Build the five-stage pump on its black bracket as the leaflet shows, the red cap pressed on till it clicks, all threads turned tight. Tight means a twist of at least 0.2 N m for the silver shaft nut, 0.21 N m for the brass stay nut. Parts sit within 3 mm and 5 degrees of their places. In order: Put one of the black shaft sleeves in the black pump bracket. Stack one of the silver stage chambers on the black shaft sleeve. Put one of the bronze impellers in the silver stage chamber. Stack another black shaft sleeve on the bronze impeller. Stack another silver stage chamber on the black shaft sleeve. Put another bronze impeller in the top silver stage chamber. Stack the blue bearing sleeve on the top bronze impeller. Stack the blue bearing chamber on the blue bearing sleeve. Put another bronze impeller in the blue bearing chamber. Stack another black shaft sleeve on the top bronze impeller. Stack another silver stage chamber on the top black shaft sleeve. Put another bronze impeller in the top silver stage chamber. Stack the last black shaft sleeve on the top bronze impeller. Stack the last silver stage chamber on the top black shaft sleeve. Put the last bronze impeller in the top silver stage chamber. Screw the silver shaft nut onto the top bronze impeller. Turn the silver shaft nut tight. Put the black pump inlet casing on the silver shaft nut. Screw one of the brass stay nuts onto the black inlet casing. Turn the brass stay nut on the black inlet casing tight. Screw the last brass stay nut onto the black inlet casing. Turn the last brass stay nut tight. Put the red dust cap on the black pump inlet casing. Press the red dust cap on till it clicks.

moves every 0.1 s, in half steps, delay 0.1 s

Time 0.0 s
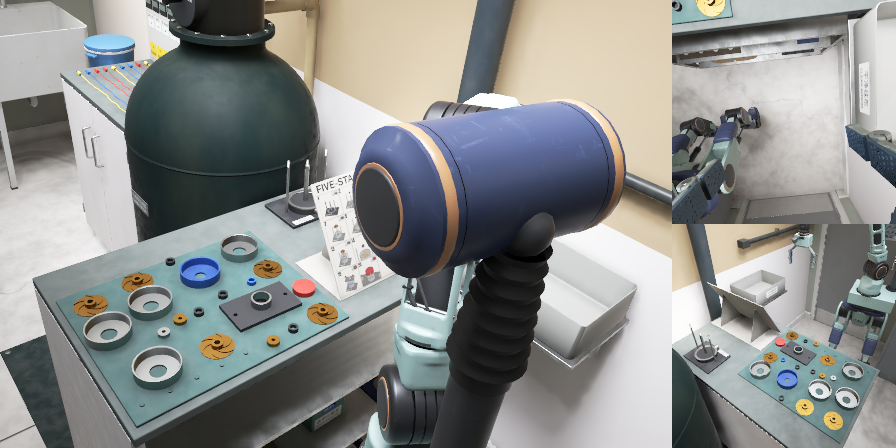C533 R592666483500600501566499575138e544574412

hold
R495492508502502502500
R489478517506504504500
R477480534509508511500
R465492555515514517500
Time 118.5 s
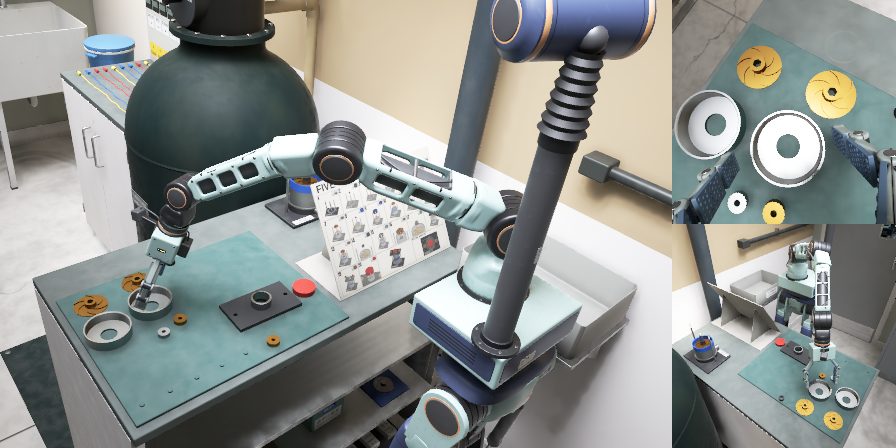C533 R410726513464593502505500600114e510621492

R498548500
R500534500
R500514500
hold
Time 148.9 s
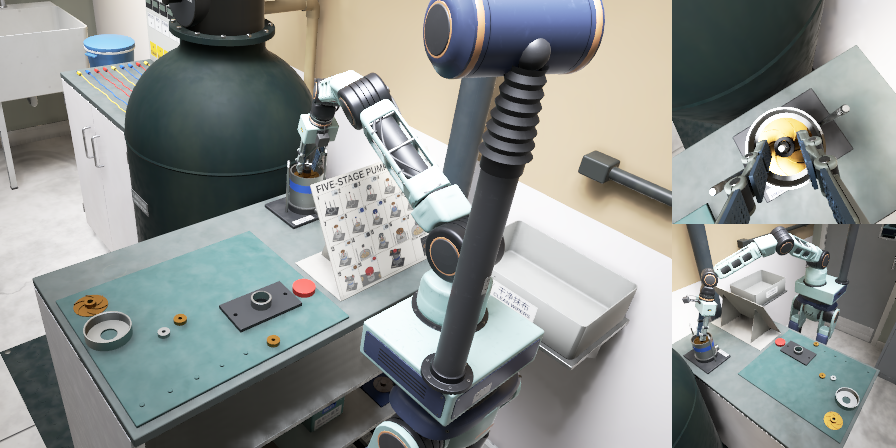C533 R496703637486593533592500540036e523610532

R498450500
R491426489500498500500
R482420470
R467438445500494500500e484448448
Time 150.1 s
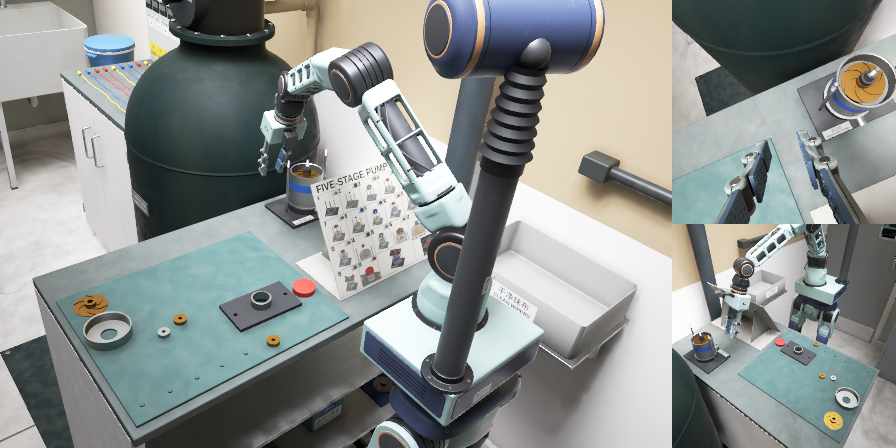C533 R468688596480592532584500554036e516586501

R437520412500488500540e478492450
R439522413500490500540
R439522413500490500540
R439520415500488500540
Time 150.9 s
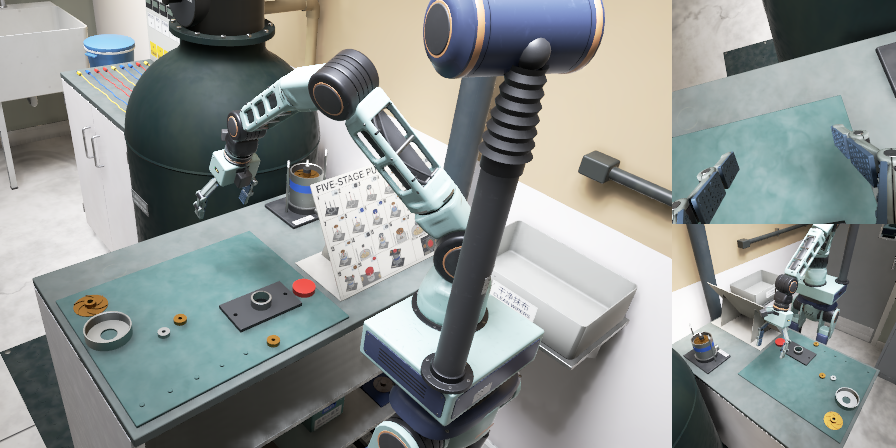C533 R441697557474592529574500567114e508585481

R439522413500488500500
R441522417500490500500e476518456
R439524415500490502500e476520454
R439524415500488502500
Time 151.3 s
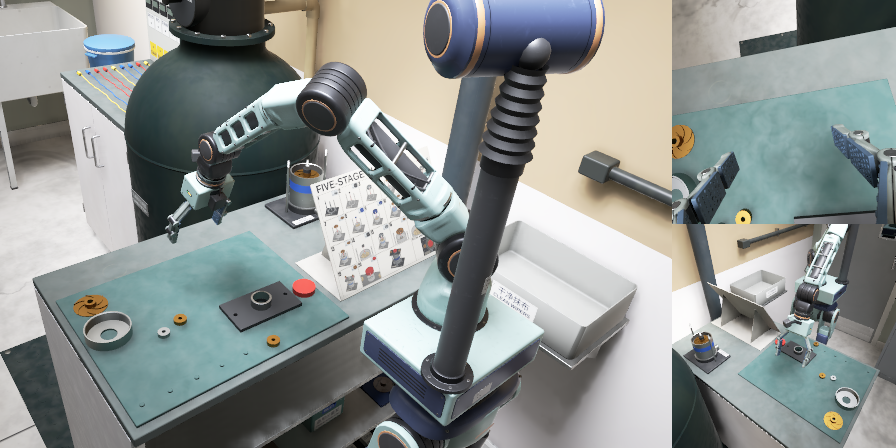C533 R428702538471592527568500573114e503589471

R441524415500488502500
R439524413500490502500
R437524412502490500500
R439524415502490500500
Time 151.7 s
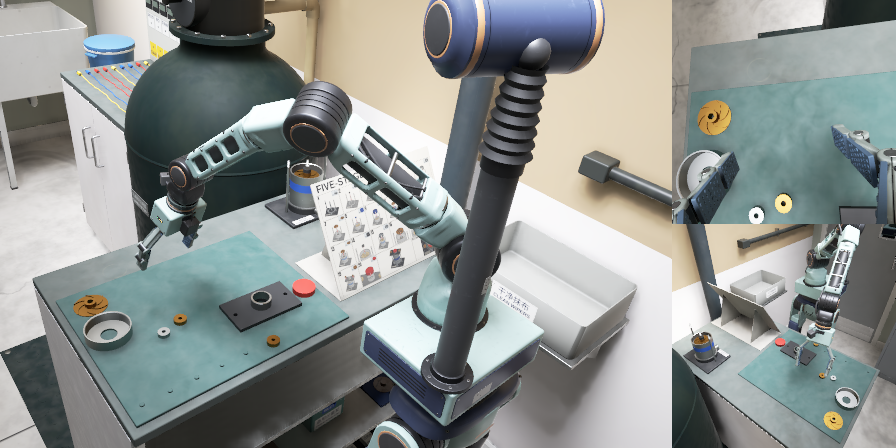C533 R414707519469591526562499578114e498595462

R439524415500490502500
R441522417500490502500
R441526415500490502500
R441532419500492502500e477550460
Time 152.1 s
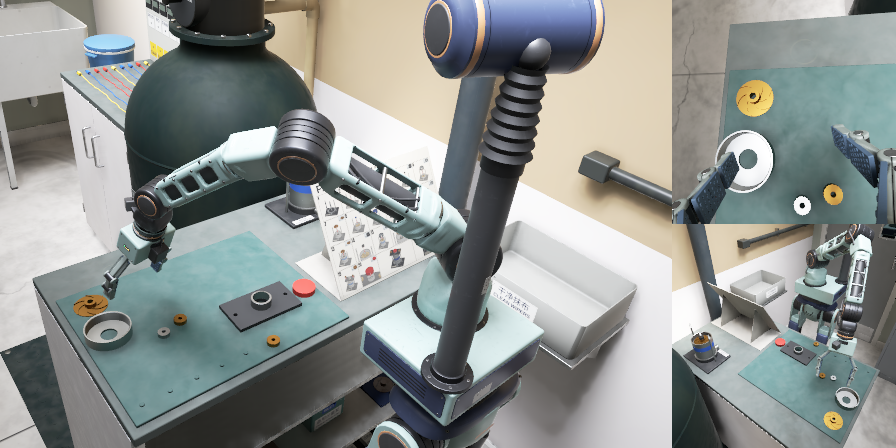C533 R401713499466591523556500583114e493603453

R448538427500494502500e477554464
R466544451e482544480
R486544479e485534493
R496528496
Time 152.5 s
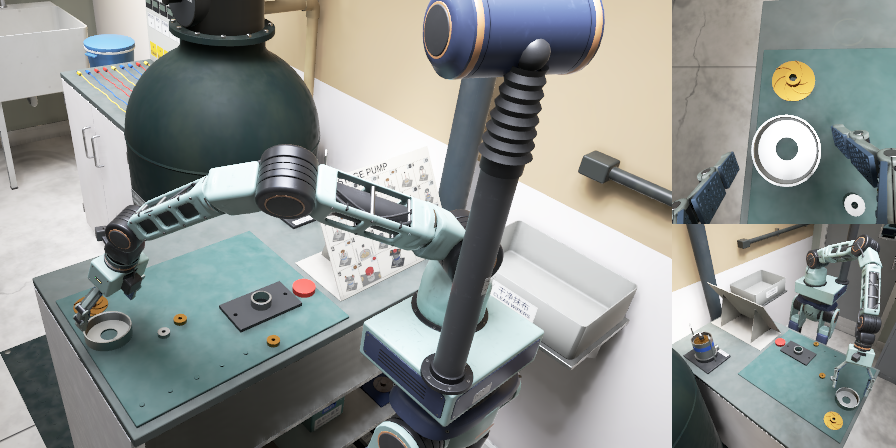C533 R393722488465591523554500584114e489614447

hold
R500498500500498500500
hold
R500504502
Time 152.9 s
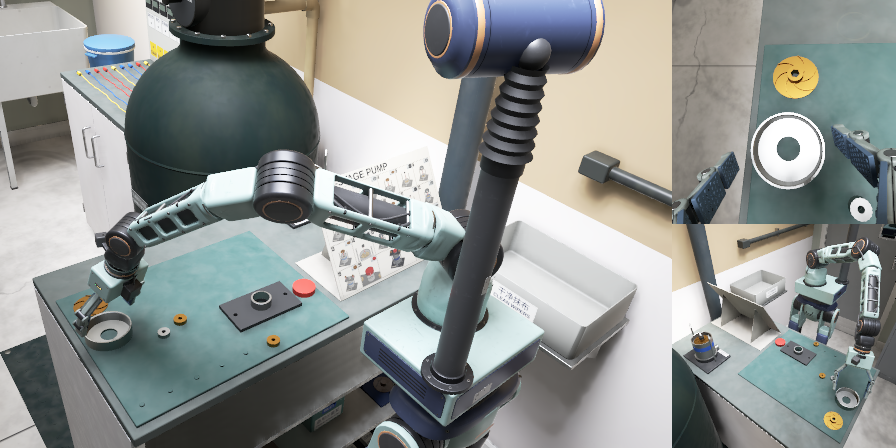C533 R393723488465591522553500585114e489614447

R500526502
R500548500
R500548500
R500534500
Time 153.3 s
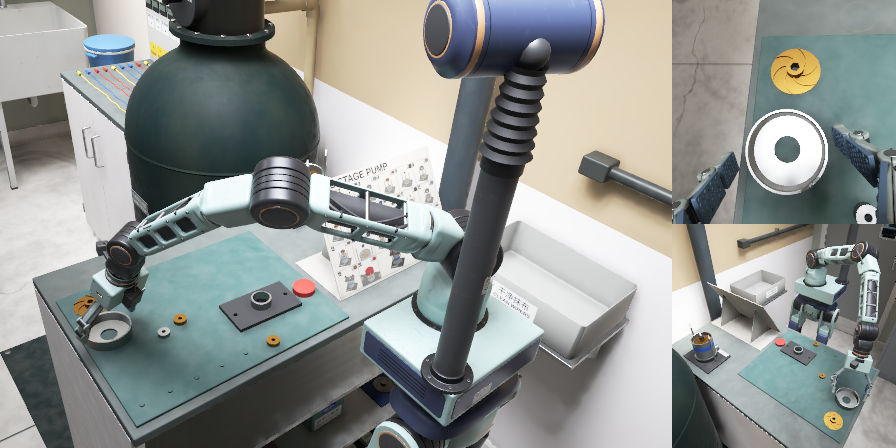C533 R393731488465591522553500585114e487619448

R500516500
hold
hold
R500498500500500500474
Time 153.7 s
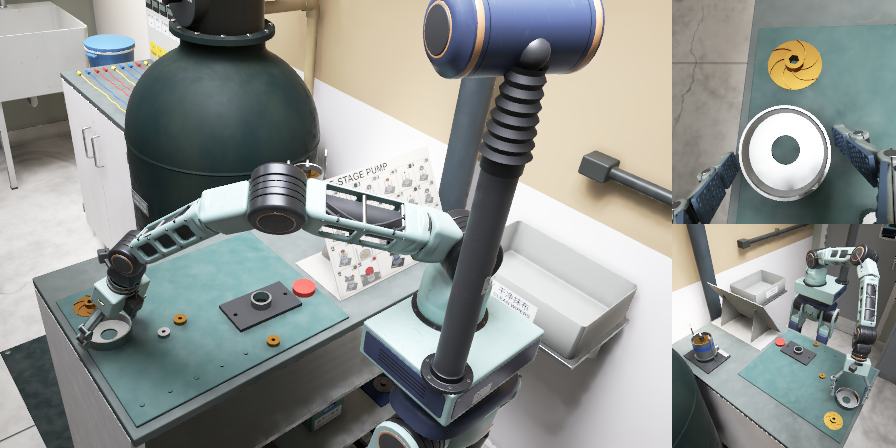C533 R393733488465591522553500585114e486620448

hold
hold
hold
hold
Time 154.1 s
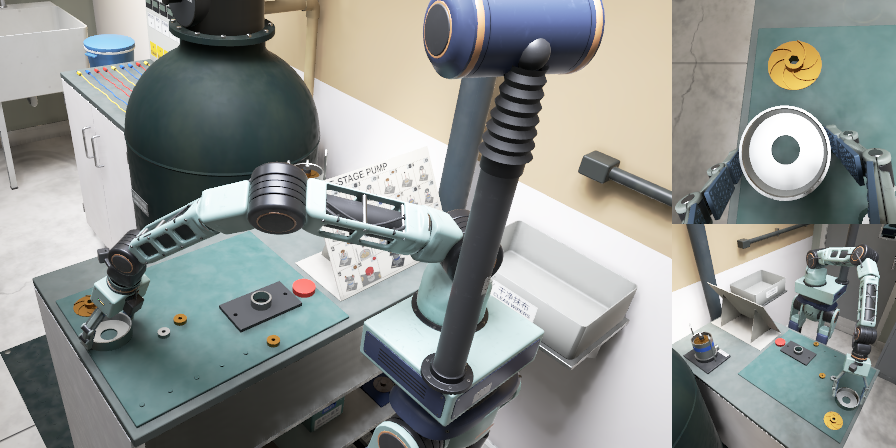C533 R393733488465591522553500585099e486620448

hold
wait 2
R500476500
R502452504
R516430523500504502500
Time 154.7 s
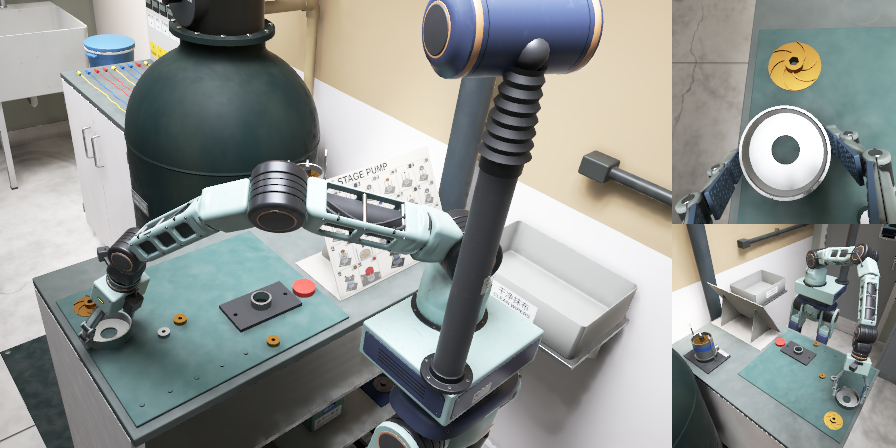C533 R393729488465591522553500585099e487617448

R534426547500510500500
R547438566500514500500
R554452579500514500500
R557466583500514500500
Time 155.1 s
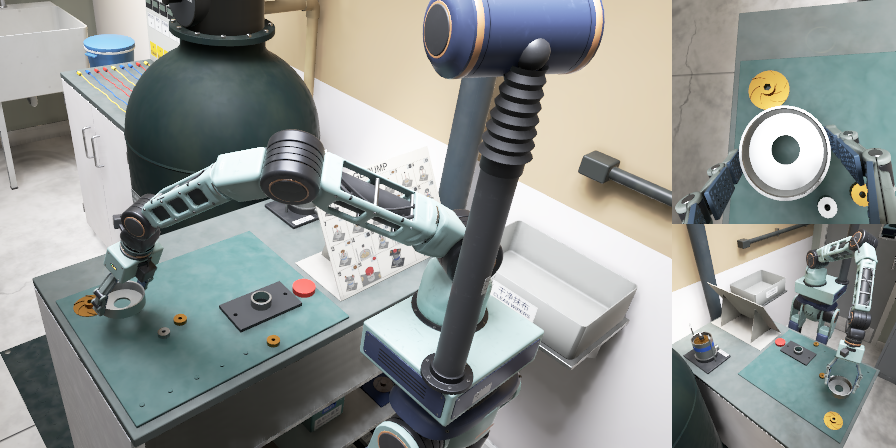C533 R402716502466591525560500580099e493604452

R559470583500516498500e516466525
R559472583500516498500e516470525
R559470583500516500500e516472529
R557470583500516500500
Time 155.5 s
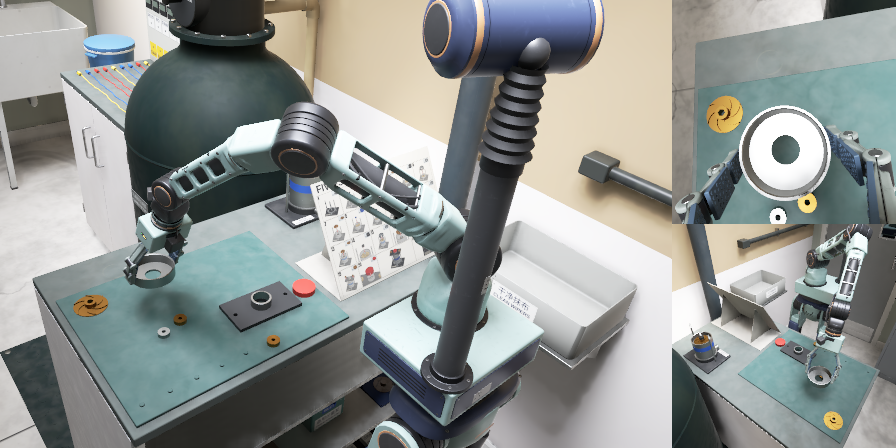C533 R415710520470591529569500572099e497597459

R557470583500518500500
R559470583500518498500
R557470581500516500500
R557470581502518500500
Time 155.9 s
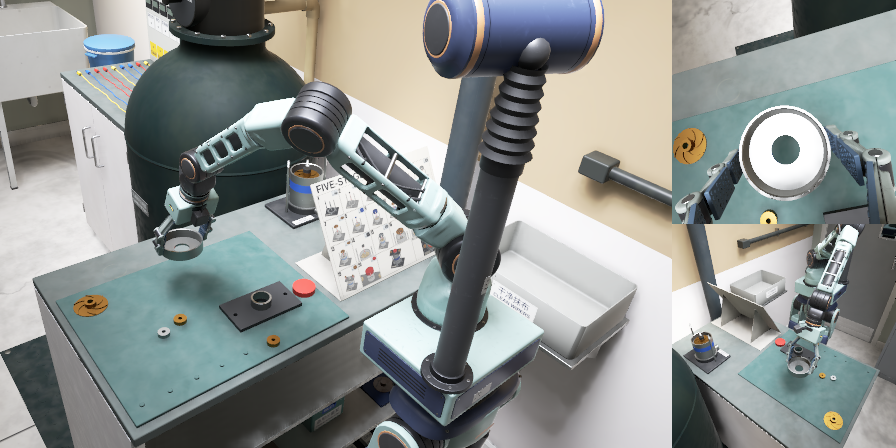C533 R428703539474591532578500562099e500592467

R557470583502518500500
R559472583500518498500
R561472585500518500500
R559474585502518500500
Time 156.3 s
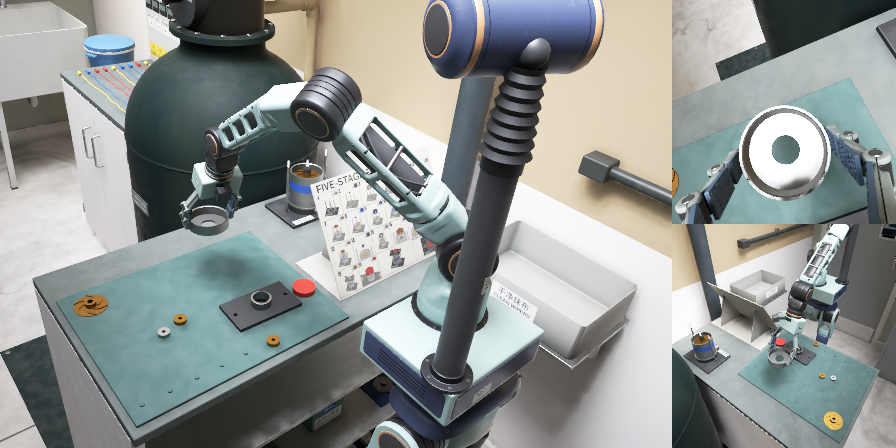C533 R441697558479591535586500551099e504589475

R557474581502518500500
R555472581500518500500e505502533
R557472583500516500500
R559474585502516500500
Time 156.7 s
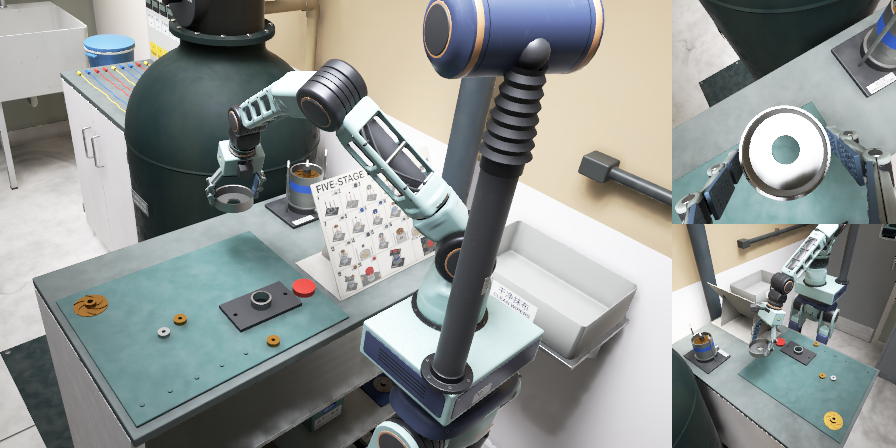C533 R453692576484591538592500539099e505589483

R561474585502518500500
R557476581500518500500
R557476583502518500500
R559478585502516500500
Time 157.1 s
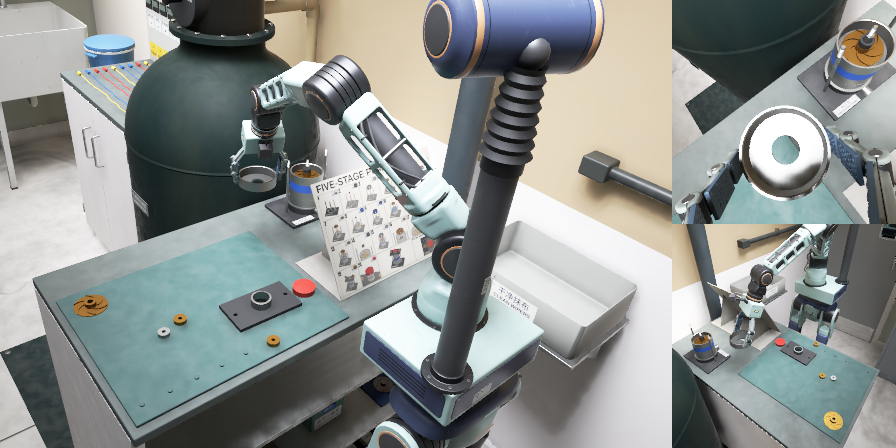C533 R466687595489591540597500526099e507590493

R559476585502516500500
R559478583502516500500
R559482583502516500500e507528555
R561484587502514500500e509534561
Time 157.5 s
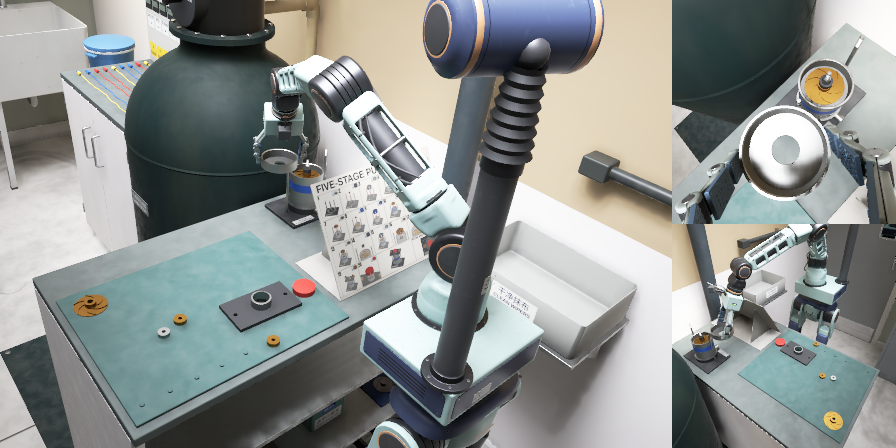C533 R479683614495591541599500514099e509595505

R557488585502514500500
R557492583502514500500
R554502579502514500500
R541516560
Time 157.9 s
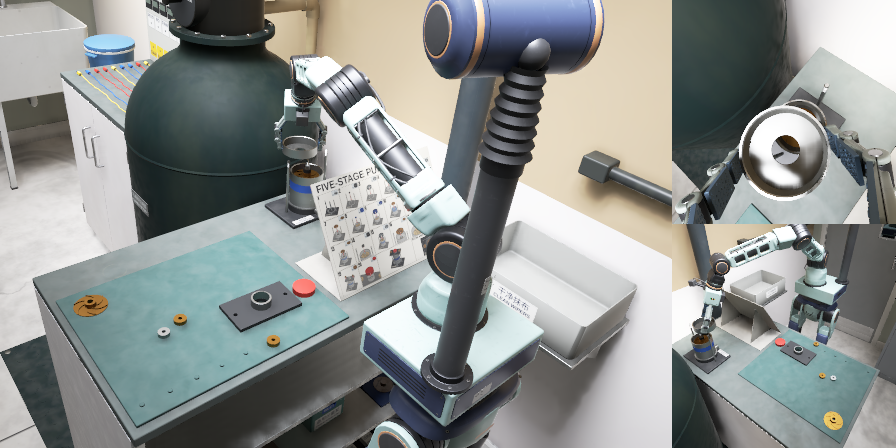C533 R492682633499591541600499503099e513604520

R523526532
R507516511
hold
R500498498
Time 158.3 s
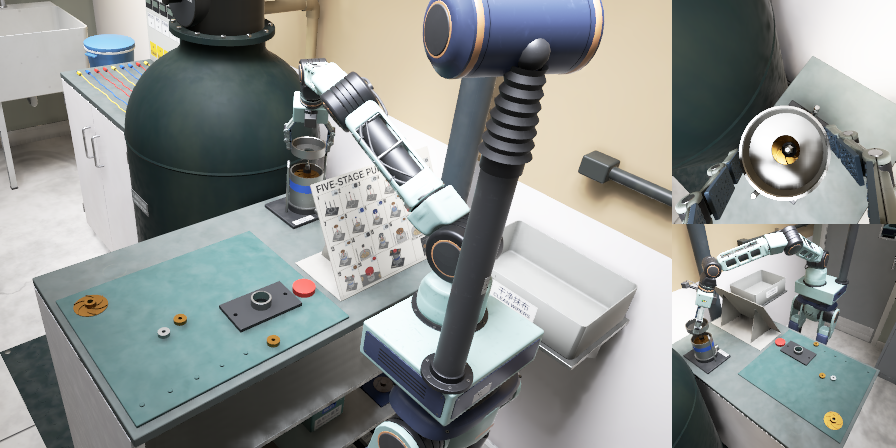C533 R495686638500591542600499502099e515608524

hold
R500500498
R500518498
R500540500
R502554500
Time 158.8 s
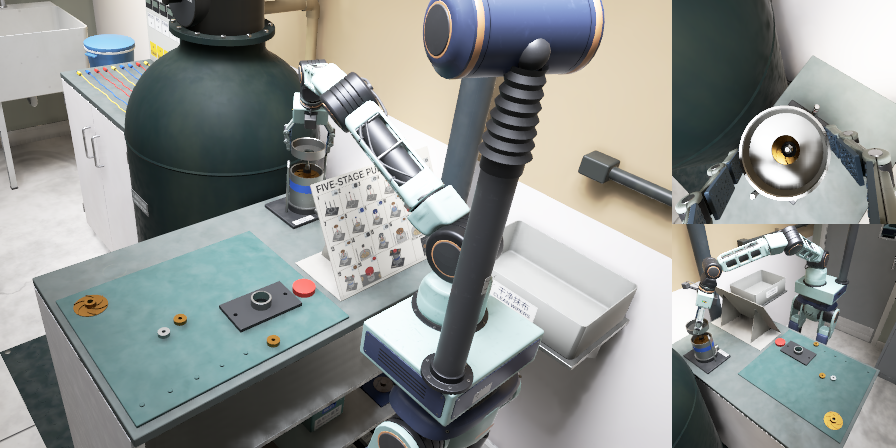C533 R495690637500591542600499502099e514609524

R502554498
R500540498
R498524498
R500510498
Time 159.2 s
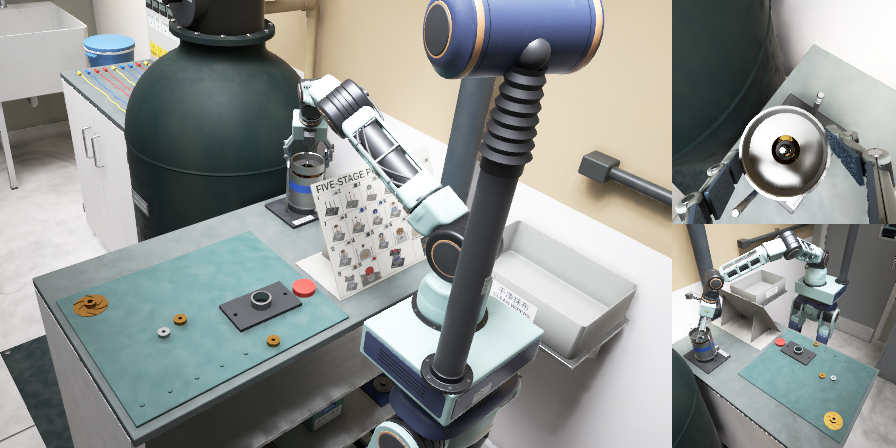C533 R495700638500591542600499502099e513613525

R502504498
hold
R500500500
hold
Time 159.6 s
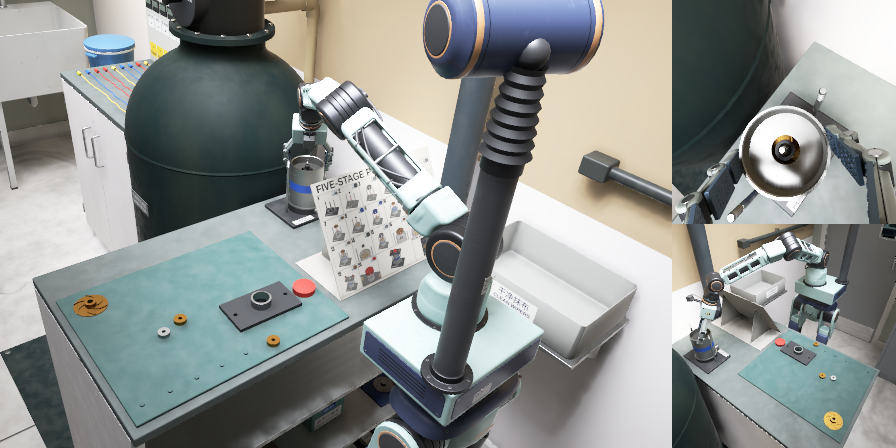C533 R495702638500591542600499502099e513613526

hold
R500500500498502500513
hold
R500500500500500500500
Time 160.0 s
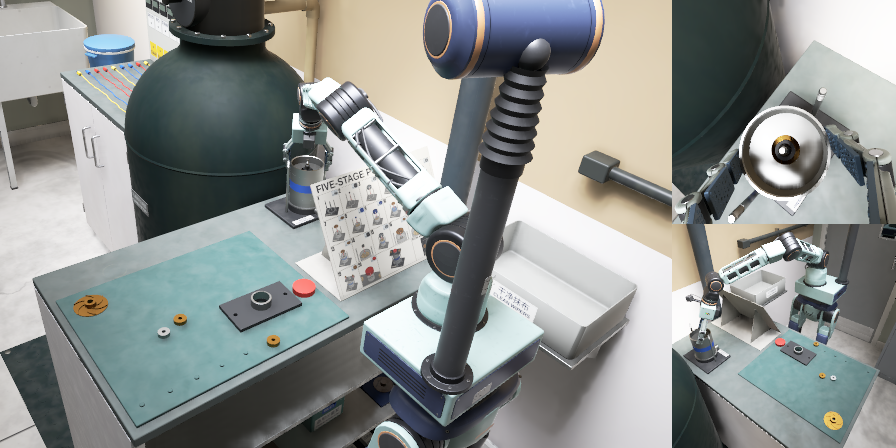C533 R495702638500591541600500501107e513614526

hold
hold
hold
R500476500
R498450496
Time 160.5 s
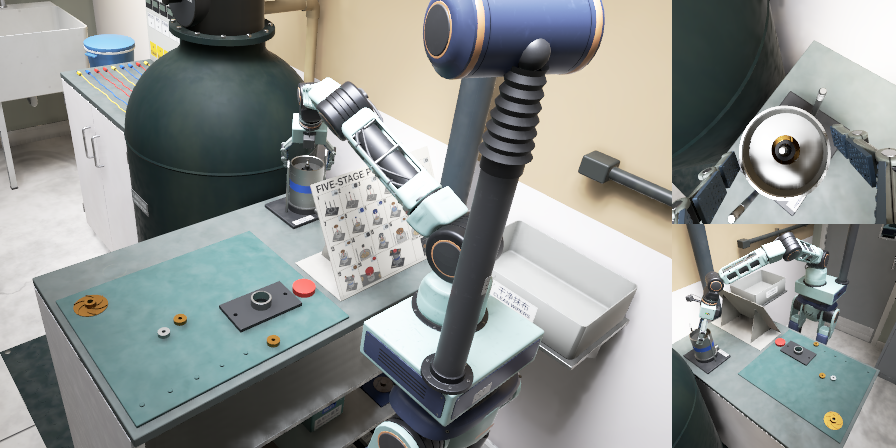C533 R495702638500591541600500502112e513613526

R484432479500496500500
R463430461500490500500e488456457
R443448441500486500500
R432476428500484500500
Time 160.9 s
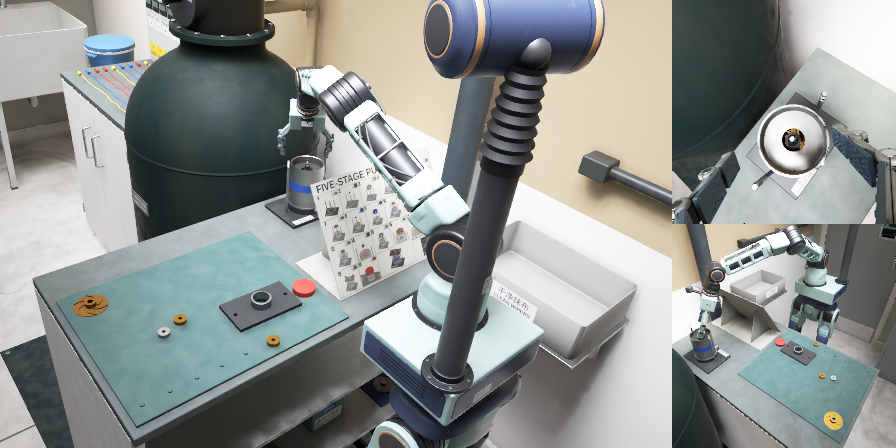C533 R489687631497591542600500507112e512603517

R426492421500484500500
R425500419500484498460
R425506419500482498460
R426512423502482500460
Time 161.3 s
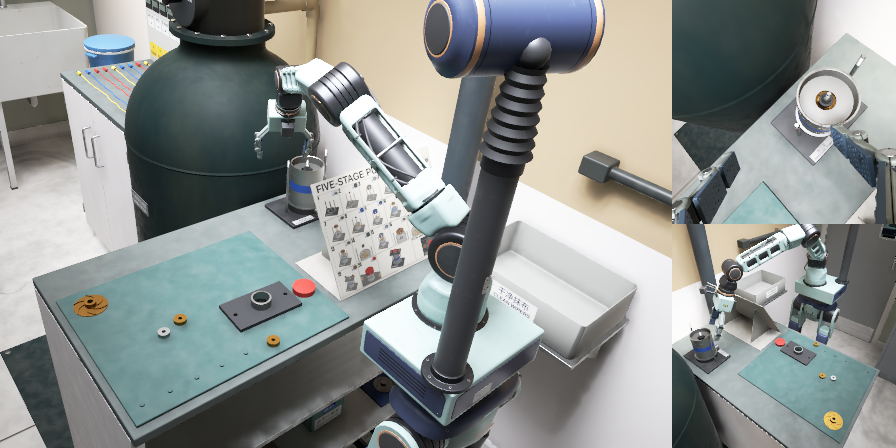C533 R475685616493591542598500518110e508598507

R426516421500480500460
R425518419500480500460e484492452
R426520421500480500471e484496454
R424520423500478502500e485498461
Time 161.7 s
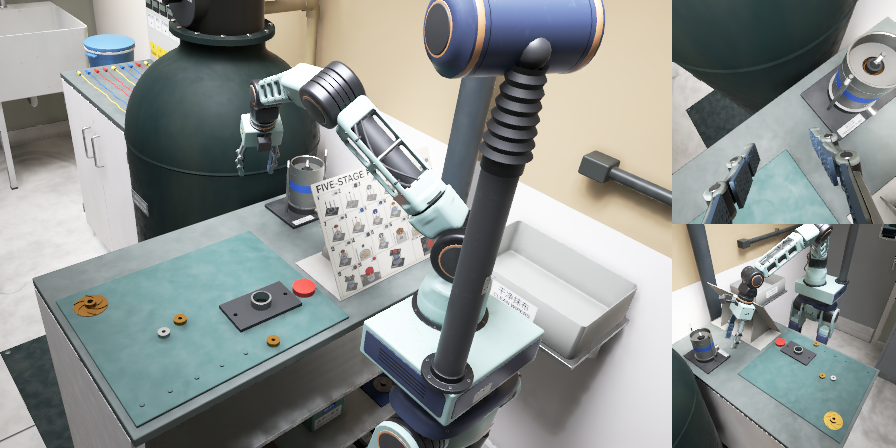C533 R457689596486590541594499534051e504595493

R426522423500478502500
R428524424500480500500
R426522423502480500500
R426522423500480502500
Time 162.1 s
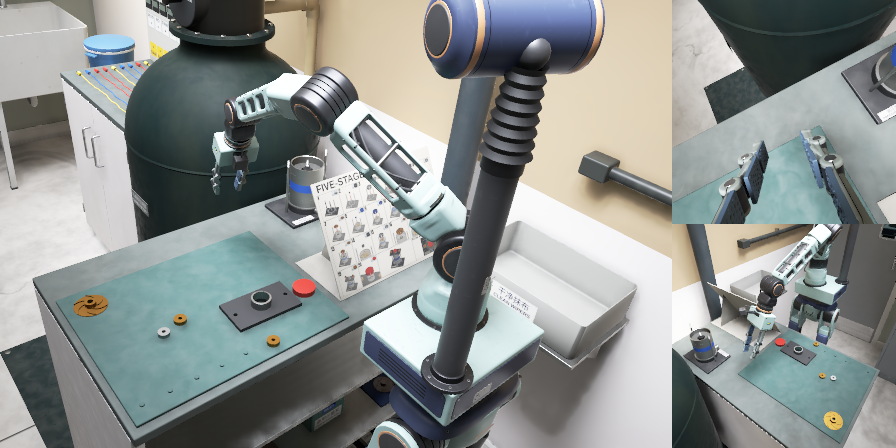C533 R441694579479590539587499549044e500595485

R424524421500478502500
R426524423500478500500
R426524423500480500500
R426524423500480502500
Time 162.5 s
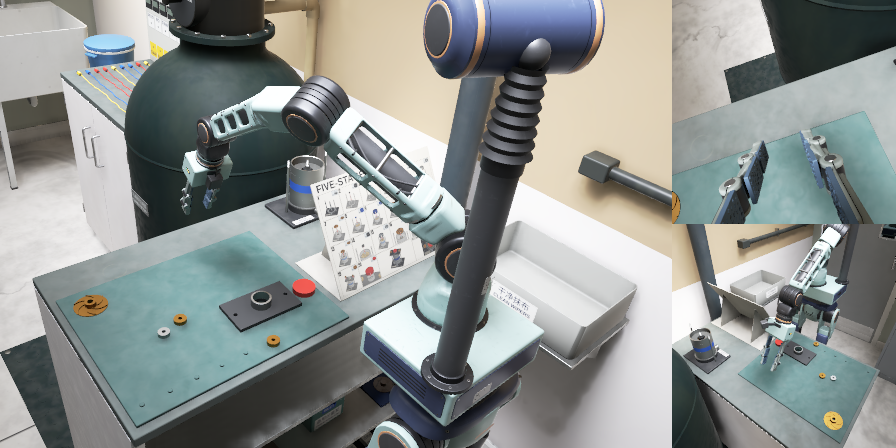C533 R424699562473590535578499562044e497598479

R428524426502480502500
R430526426502480502500
R426526421500480502500e478530474
R428524426500480502500e476534476
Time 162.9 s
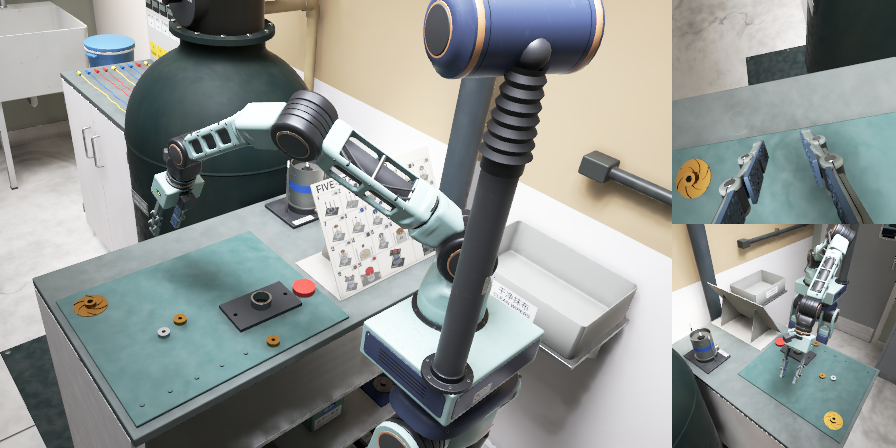C533 R408705545467589531568499573044e492604474

R426524423500480502500
R426526423500482502500
R426526423500482502500
R426528423500482502500
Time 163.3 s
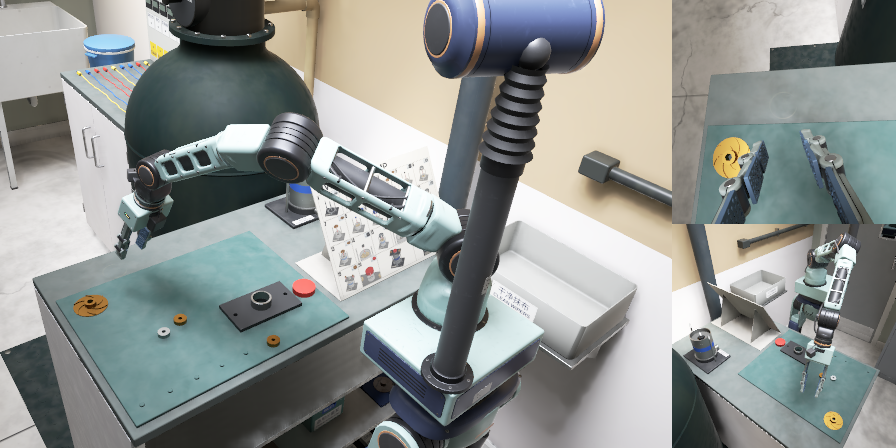C533 R392711528462589526557500582044e487613469

R428534426500484502500
R436542432500486502500
R459546458
R481544482
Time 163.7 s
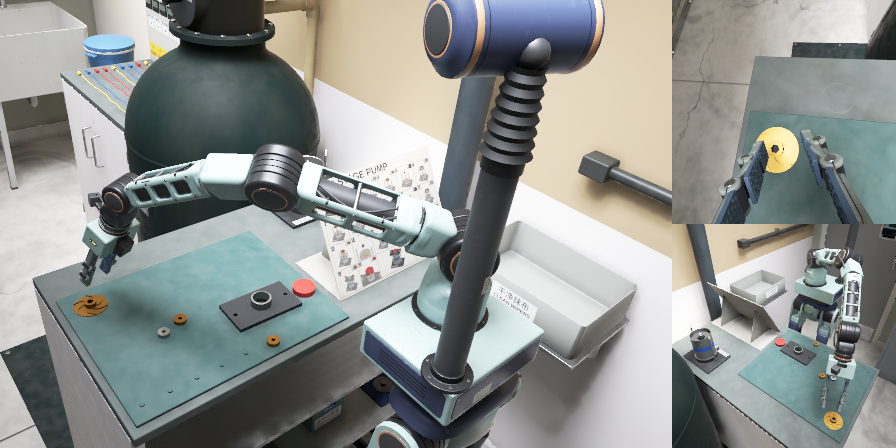C533 R377719512459589522547500588044e482627467

R494526496500498502500
R498508500
hold
hold
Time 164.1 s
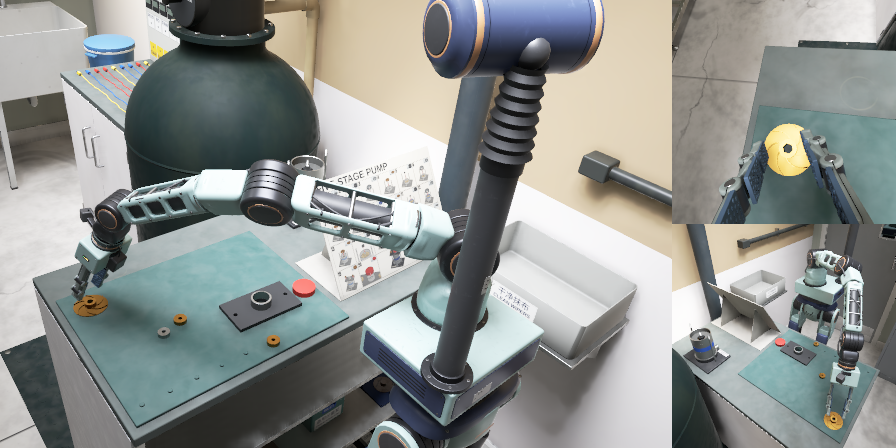C533 R376724511459588522546500589044e482629467

R500524500
R500546500
R500546500
R500528500
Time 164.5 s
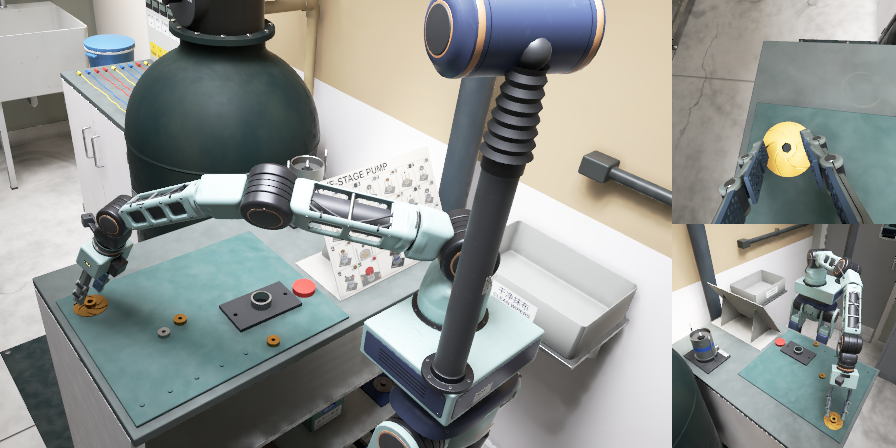C533 R376730511459588522546500589044e481634468

R502514500
hold
hold
R500500500500500500469
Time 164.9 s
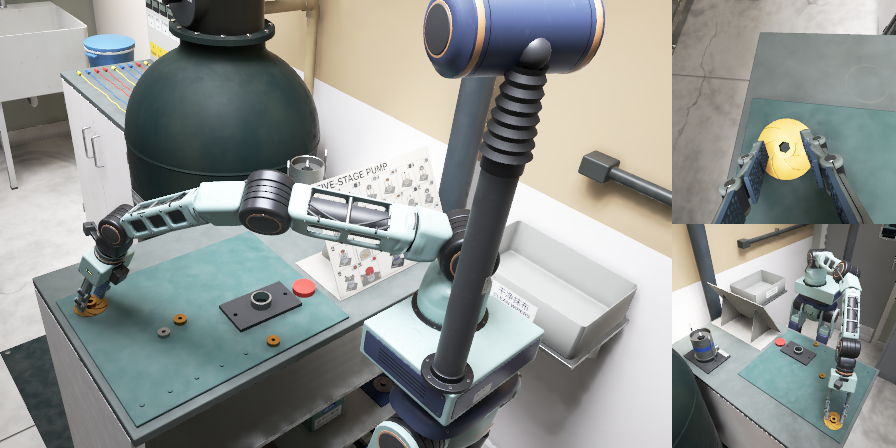C533 R376732511458588522546500589044e481635468

hold
hold
hold
hold
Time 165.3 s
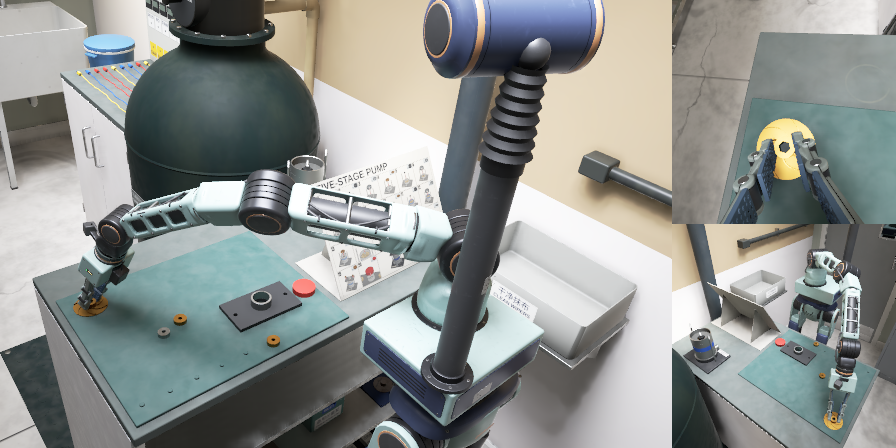C533 R376732511458588522546500589023e481635468

hold
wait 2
R500476500
R504450504
R520430522500502500500
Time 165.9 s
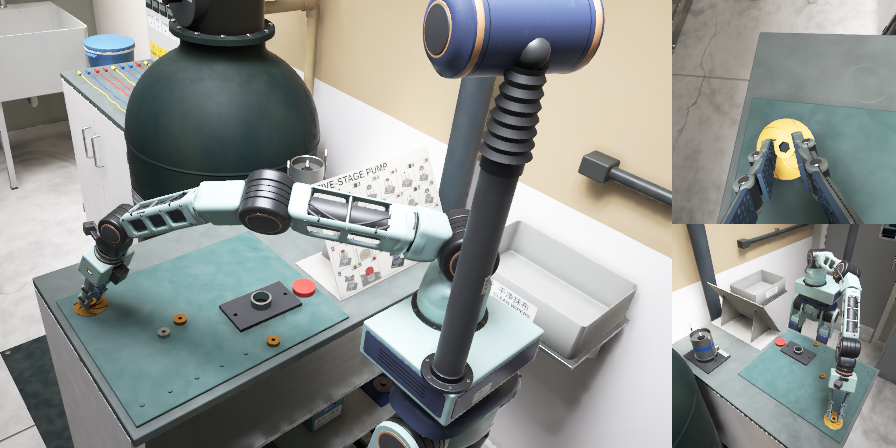C533 R376729511458588522546500589023e481631468

R543428542500504500500
R559440561500506500500e525422510
R566456570500506498500
R570466572500506498500
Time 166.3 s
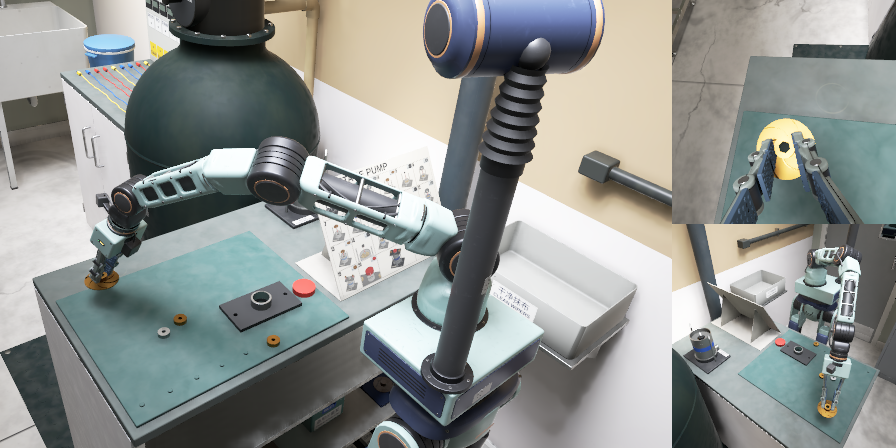C533 R386716521459588523549500587023e487614471

R574468575500508498500
R574470575500506498500
R570470572500506500500
R572470576500508500500
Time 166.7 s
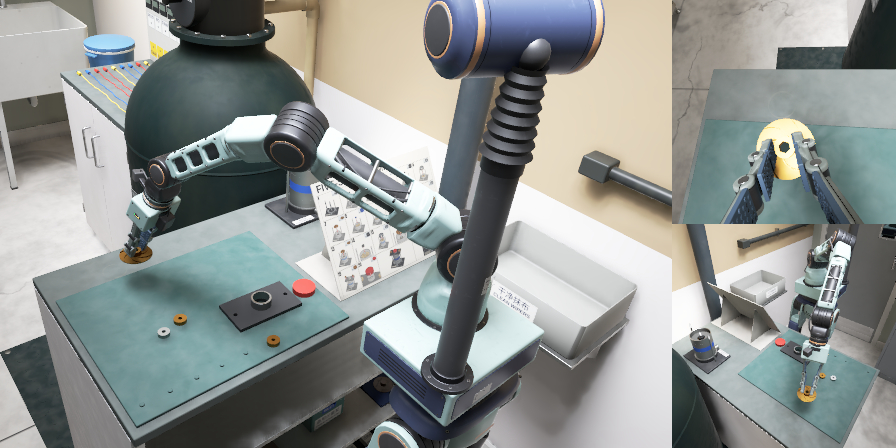C533 R402709538460588525553500585023e494602479

R572470574500508498500
R572470574500508498500
R570470574500508500500
R572470574500506500500e533472533
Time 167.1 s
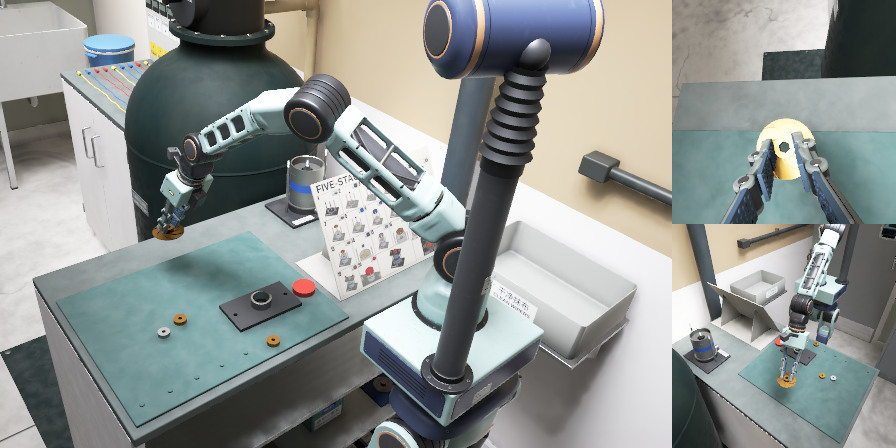C533 R418702555462588528558500581023e503593487

R570472572500506500500
R572472574500508500500
R572472574500508500500
R574474575500508498500
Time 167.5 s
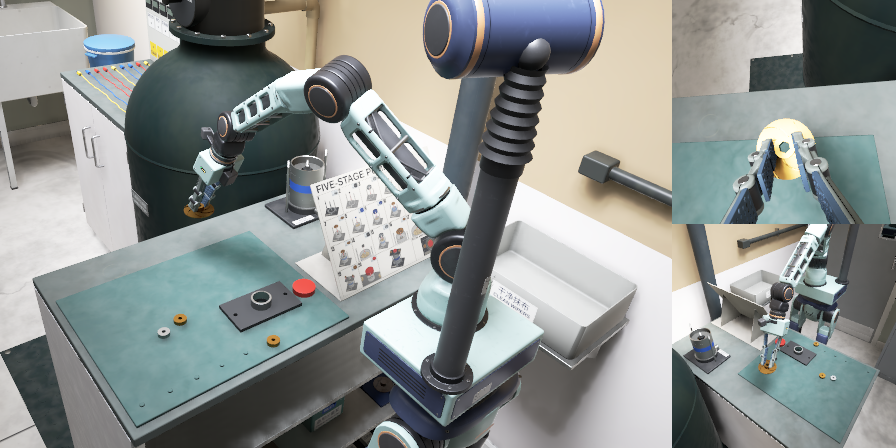C533 R434696572463588529563500578023e511588495

R572474574500506498500
R570472576500506500500
R574472579500508500500
R572474574500508500500
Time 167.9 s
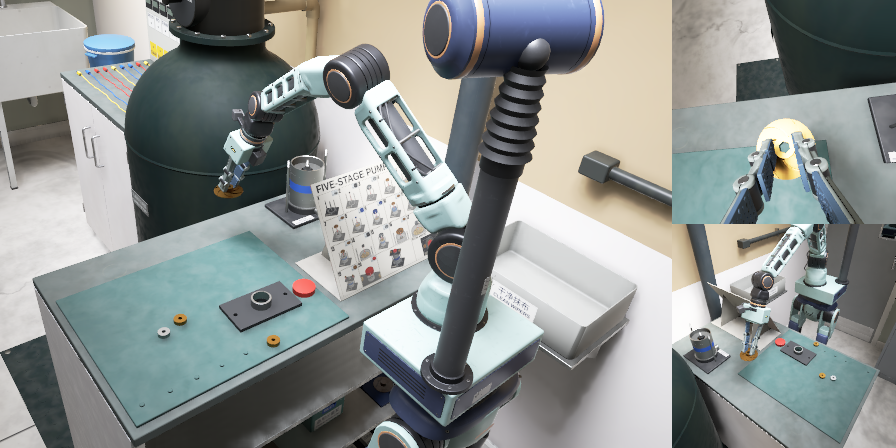C533 R450690589465588531567500575023e518586503

R570476572502508500500
R574476577502508500500e525502532
R574478577500508500500e523506534
R574480577500506500500e525510538
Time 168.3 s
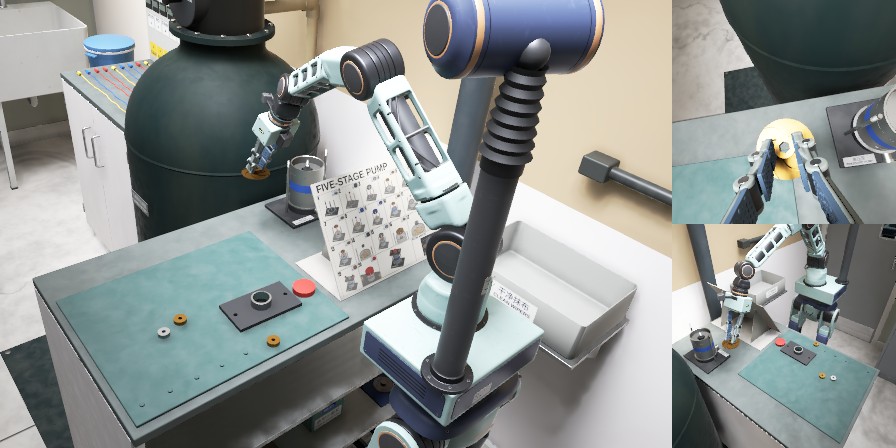C533 R466685605467588533571500571023e524586511

R576482579500506500500
R576486579502506500500
R574490579502506500500
R574498579502508500500
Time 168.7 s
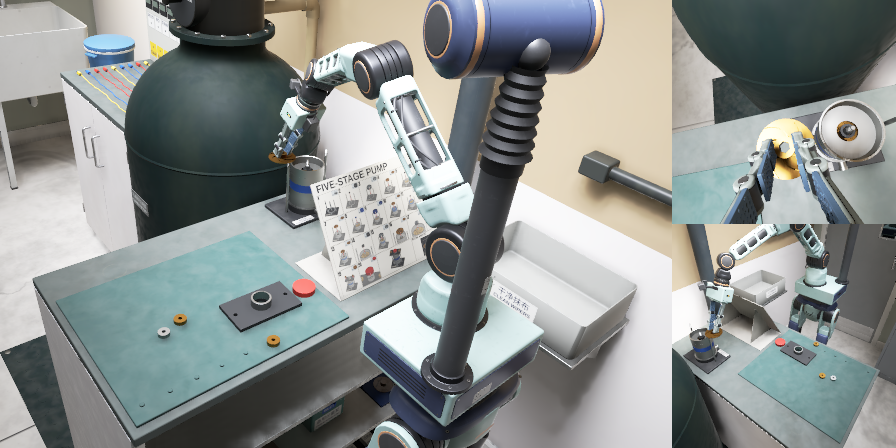C533 R483681623469588535574500567023e531590521

R570508572500506500500
R550522550500504500500
R528530530
R511520511
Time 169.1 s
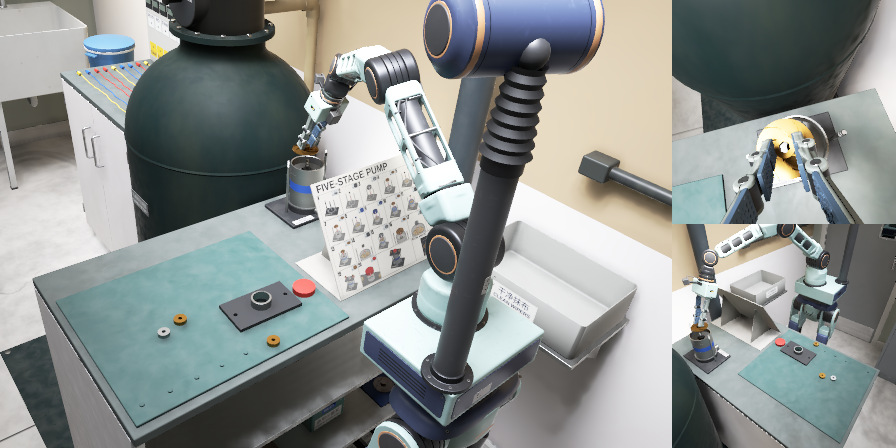C533 R496684636470589535576500565023e535597530

hold
R500498498
hold
hold
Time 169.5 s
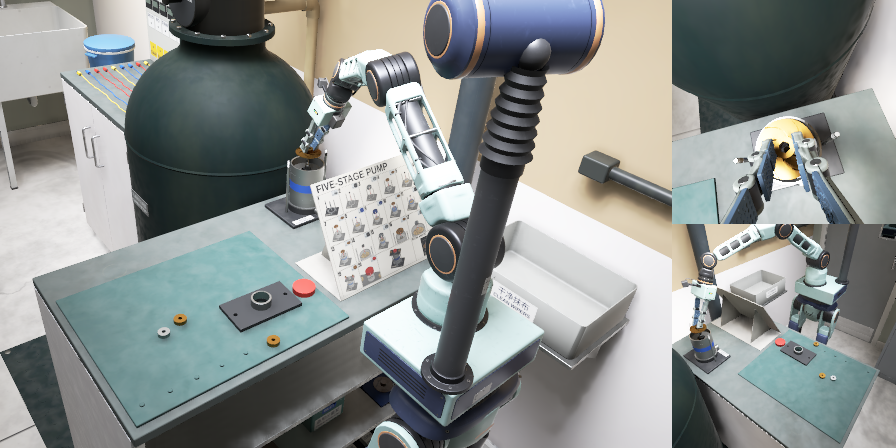C533 R496686637470588536577500564023e535597530

hold
R500518500
R498536500
R498540500
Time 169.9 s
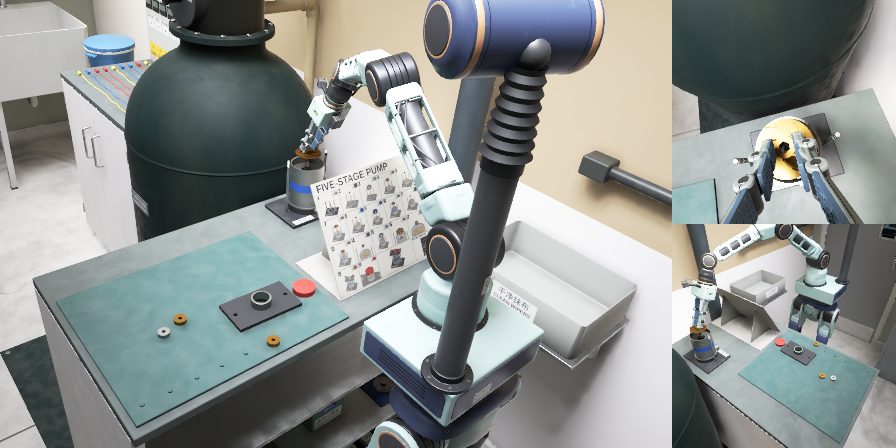C533 R496689637470588536577500564023e535598531

R500532500
R502524500
R502518500500502500500
R500514500
